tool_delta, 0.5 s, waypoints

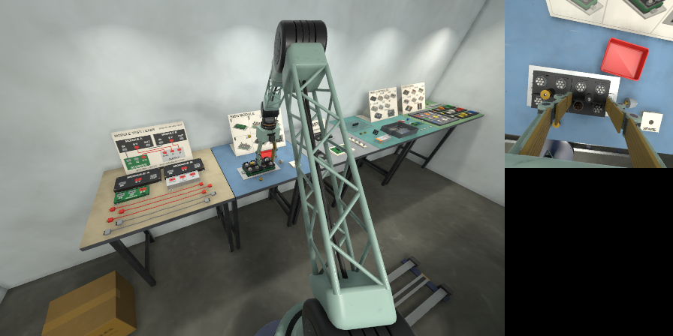R 91 678 944, 0 100 0, 91 0 41, 88. Camera 1594, 0 62 79, 100 0 0

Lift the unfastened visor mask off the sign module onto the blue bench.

R500500500500500500483
